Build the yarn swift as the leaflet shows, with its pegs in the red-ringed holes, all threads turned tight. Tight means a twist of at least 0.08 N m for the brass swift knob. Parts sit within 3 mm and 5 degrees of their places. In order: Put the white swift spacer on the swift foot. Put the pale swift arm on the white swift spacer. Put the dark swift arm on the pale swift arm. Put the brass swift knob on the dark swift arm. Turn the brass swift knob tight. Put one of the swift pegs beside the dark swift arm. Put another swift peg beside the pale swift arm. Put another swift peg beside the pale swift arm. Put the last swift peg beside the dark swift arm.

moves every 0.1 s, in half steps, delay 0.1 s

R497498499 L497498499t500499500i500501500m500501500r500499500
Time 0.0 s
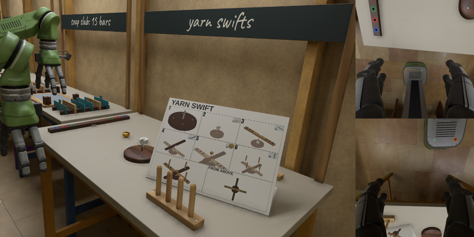C516 R409575404500600500426500567126t518426647i518574647m482574647r482426647e341540382 L378552516500600500574500433126t518574647i518426647m482426647r482574647e313507478

R498498501500498500500t500506500i500494500m500494500r500506500 L496500497t500494500i500506500m500506500r500494500
R501496502500494500500t500512500i500489500m500489500r500511500 L495500498t500488500i500512500m500512500r500488500
R505494504500488500500t500511500i500489500m500489500r500511500 L492504498t500489500i500512500m500512500r500488500
R511490508500482500500t500509499i500490499m500490499r500510499 L491506496t500491500i500511500m500511500r500489500
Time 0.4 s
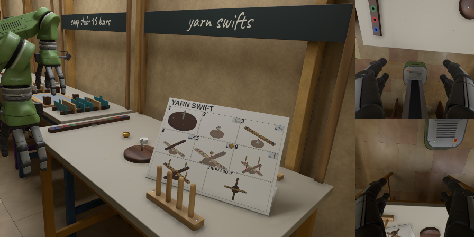C516 R410575404500600500424500565114t518435647i518565647m482565647r482435647e341540382 L378552516500600500574500433114t518565647i518435647m482435647r482565647e313507478

R519486510500476500500t500506500i500489500m500489500r500511500 L487512493500498500500t500494500i500511500m500511500r500489500
R525482514502468499500t500505500i500489500m500489500r500511500 L484514491t500495500i500511500m500511500r500489500
R529480516501460497500t500505500i500488500m500488500r500512500 L483518489500498500500t500495500i500511500m500511500r500489500
R533476519499454498500t500507500i500489500m500489500r500511500 L482520487500498500500t500493500i500511500m500511500r500489500
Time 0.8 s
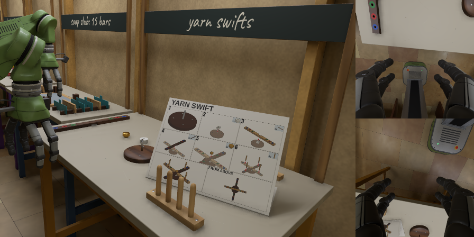C516 R415572407499600500412499548093t518443647i518552647m482552647r482448647e346536383 L376555514500600500575500434092t518556647i518448647m482448647r482552647e311510477

R538474520499452498500t500508500i500489500m500489500r500511500e544476515 L477524487500496500500t500492500i500511500m500511500r500489500
R539474522502454499500t500508500i500488500m500488500r500512500e547480520 L475528486500494500500t500491500i500512500m500512500r500488500
R539474522502454499500t500508500i500495500m500495500r500505500 L473532483500492500500t500491500i500512500m500512500r500488500
R539472522501452497500t500509500i500495500m500495500r500505500 L473532483500492500500t500491500i500505500m500505500r500495500
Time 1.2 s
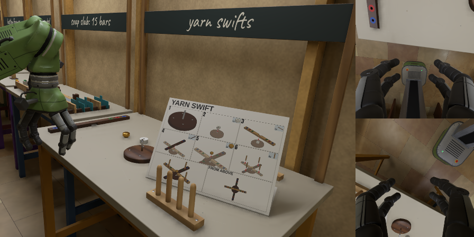C516 R424567411499600500401499514070t518453647i518539647m482539647r482461647e354531387 L371561511500600500577500436069t518547647i518462647m482462647r482539647e306516474

R537474523499452498500t500509500 L473532483500492500500t500492500i500505500m500505500r500495500
R536474521499452498500t500500499 L473532483498492501500t500490500
R535474522502452499500t500508499i500485497m500485497r500515497 L473530483498492501500t500496499i500509498m500509498r500491498
R534476521502454499500t500503500i500499500m500499500r500501500 L475528484500492500500t500486497i500523494m500523494r500477494
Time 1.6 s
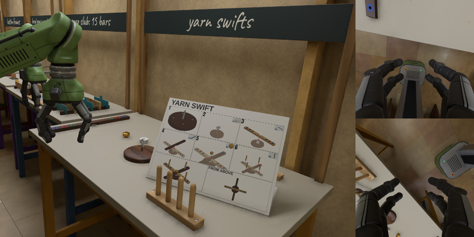C516 R433562416499600499403499478060t518460646i518536647m482536647r482464647e363524391 L366569507500600500581500441052t518535647i518468647m482468647r482532647e301524471

R531478520501456497500t500507500i500493499m500493499r500507499 L479524486500494500500t500499500i500501500m500501500r500499500
R527478517501460497500t500500501i500507501m500507501r500493501 L480522488500496500500t500499501i500493502m500493502r500507502
R522480516502466499500 L481520490500496500500i500487503m500487503r500513503
R518484513502470499500t500499500 L483518489t500501500
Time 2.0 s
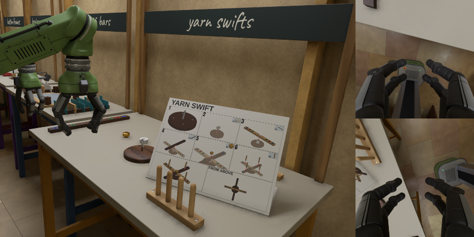C516 R440557420499600500414499448051t518465647i518532646m482532646r482468646e370518394 L362574505500600500583500445044t518532647i518472646m482472646r482528646e297529468

R515488510501476497500i500502500m500502500r500498500 L485514490498498501500
R509490509499482498500 L486512491
R506492506499486498500 L490510494500498500500
R502494504500492500500 L491508496
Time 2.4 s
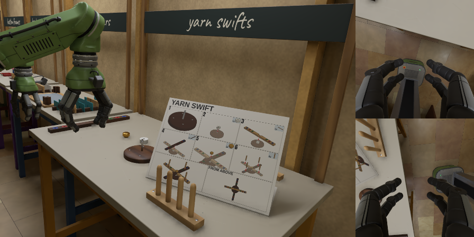C516 R443555423500600500425500434055t518465646i518535646m482535646r482465646e374514396 L360577503500600500584500446048t518532646i518468647m482468647r482532647e294532466

R498496501502496499500 L494504497
L494502497
R497498499
hold
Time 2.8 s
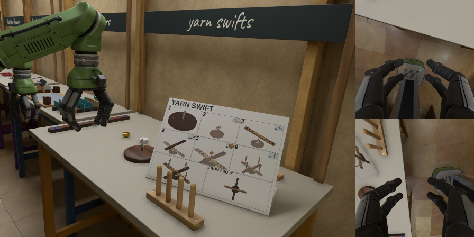C516 R444555423500600500427500432055t518465646i518535646m482535646r482465646e374514396 L359579502500600500584500446048t518532646i518468647m482468647r482532647e293533466

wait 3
R495496498 L496498500
R493494499 L493498499
hold
R496498500
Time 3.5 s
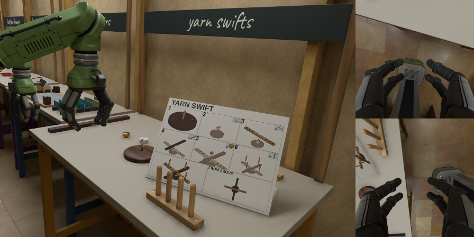C516 R444555423500600500427500432055t518465646i518535646m482535646r482465646e374514396 L359578502500600500584500446048t518532646i518468647m482468647r482532647e292533465

hold
hold
R497492499 L497494499
R497480499e504480503 L497480499e504482503
R496464500e504464503 L497464499e504466503
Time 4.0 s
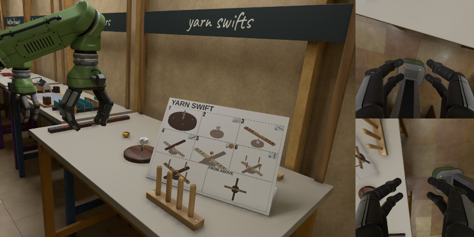C516 R444554423500600500427500432055t518465646i518535646m482535646r482465646e374513396 L359578502500600500584500446048t518532646i518468647m482468647r482532647e292533465

R495450498e504452503 L496450500e504454503
R495446498e504450503 L496448500e504450503
R497446499e504450503 L496450500e504450503
R497452499e504454503 L497454499e504454503
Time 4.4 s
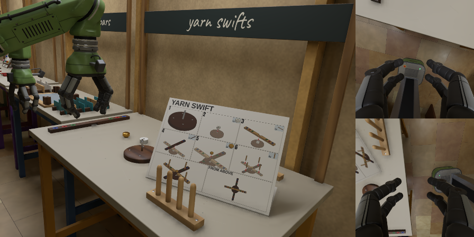C516 R444543423500600500427500432055t518465646i518535646m482535646r482465646e374501396 L359567502500600500584500446048t518532646i518468647m482468647r482532647e293522466

R497456499e504458503 L497456499e504458503
R496462500e504464503 L497462499e503462501
R496474500e501472502 L497474499e501470502
Re501486502 Le501484502
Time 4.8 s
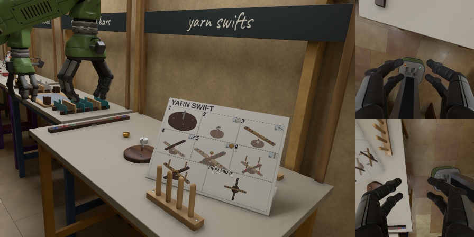C516 R444535423500600500427500432055t518465646i518535646m482535646r482465646e374493396 L359559502500600500584500446048t518532646i518468647m482468647r482532647e292513465

hold
hold
hold
hold
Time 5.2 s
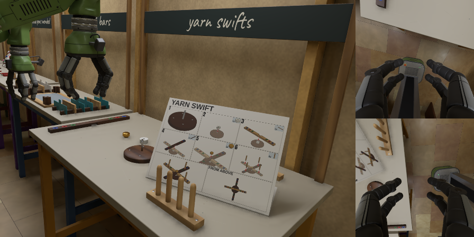C516 R444535423500600500427500432055t518465646i518535646m482535646r482465646e374493396 L359558502500600500584500446048t518532646i518468647m482468647r482532647e292513465

hold
L496498500 B503499500
B508497500
B514494501
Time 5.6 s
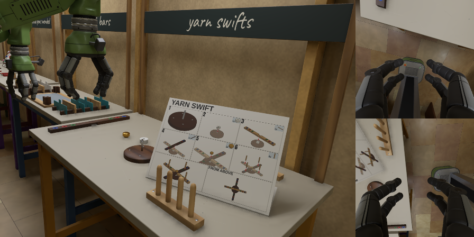C516 R444534423500600500427500432055t518465646i518535646m482535646r482465646e375493396 L359558502500600500584500446048t518532646i518468647m482468647r482532647e294513466

B519492501
B523491501
B527490501
B531488501
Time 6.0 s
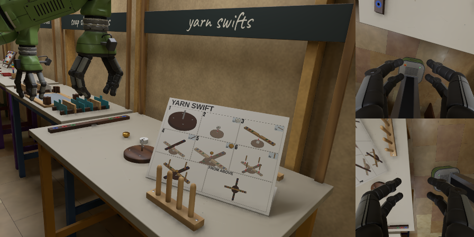C516 R451534427500600500427500432055t518465646i518535646m482535646r482465646e382493400 L366558506500600500585500447048t518532646i518468647m482468647r482532647e300513469

B535486501
B539484501
B543483502
B545482502
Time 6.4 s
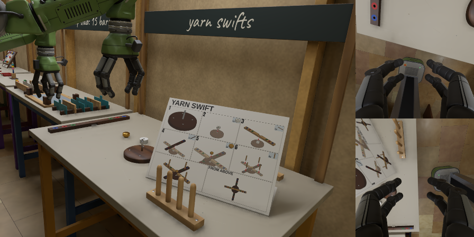C516 R467534436500600500427500432055t518465646i518535646m482535646r482465646e401493410 L382558514500600500585500447048t518532646i518468647m482468647r482532647e319513479

R501500502 B548481502
B550480502
B552480502
B553480502
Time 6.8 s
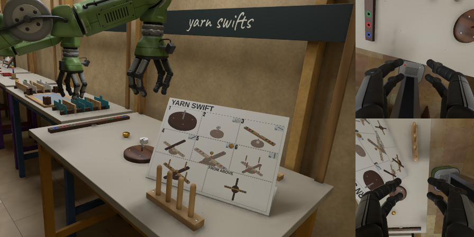C516 R485535446500600500427500431055t518465646i518535646m482535646r482465646e416493418 L399558524500600500585500447048t518532646i518468647m482468647r482532647e334513487

B555479502
B555478502
B555478502
B555478502
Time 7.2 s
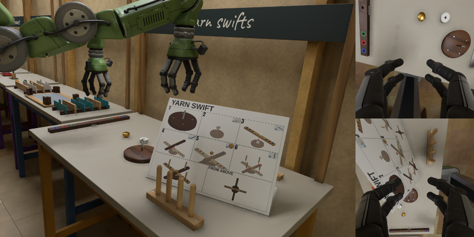C516 R507534458500600500428500431055t518465646i518535646m482535646r482465646e438493430 L421558536500600500585500448048t518532646i518468647m482468647r482532647e355513498

B554479502
B552479502
B551480502
B549481502
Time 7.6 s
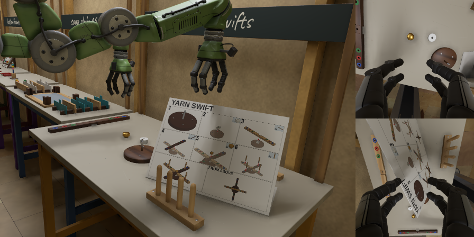C516 R533535472500600500428500430055t518465646i518535646m482535646r482465646e466493445 L446558549500600500586500448048t518532646i518468647m482468647r482532647e382513512

B547482502
B544483502
B541484502
B537485501
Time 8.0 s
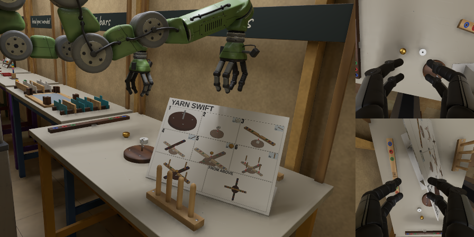C516 R549535482500600500429500430055t518465646i518535646m482535646r482465646e480493453 L462558559500600500586500449048t518532646i518468647m482468647r482532647e396513520

B533487501
B529488501
B525490501
B520492501
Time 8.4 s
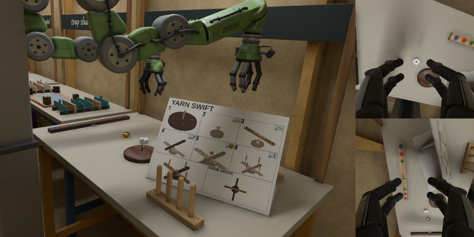C516 R563535490500600500429500430055t518465646i518535646m482535646r482465646e494493460 L476558566500600500586500449048t518532646i518468647m482468647r482532647e410513527

B515494501
B511496500
B506498500
hold
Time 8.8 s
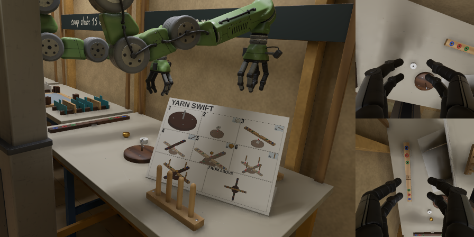C516 R570535494500600500429500430055t518465646i518535646m482535646r482465646e501493465 L482558570500600500586500449048t518532646i518468647m482468647r482532647e417513531

hold
hold
hold
hold
